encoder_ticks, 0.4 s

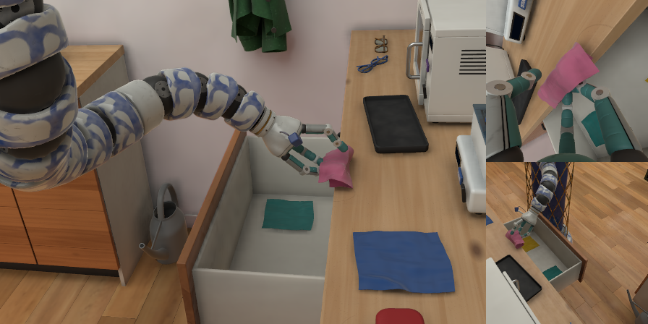R joints -13 2 -23 23 -85 -22 -121, 697 -55 926, 61 -46 -65, -48 44 -76, 32, tips 0 -52 147, 8 5 146, -9 5 147. Torso joints 784. Camera -8 -840 1557, 47 73 -50, 81 -58 -8
1901,2069,1788,2308,1080,1801,677,32,0,-52,147,8,5,146,-9,5,147,784

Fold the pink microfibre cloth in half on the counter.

1925,2079,1755,2311,1106,1768,594,32,0,-52,147,8,5,146,-9,5,146,784
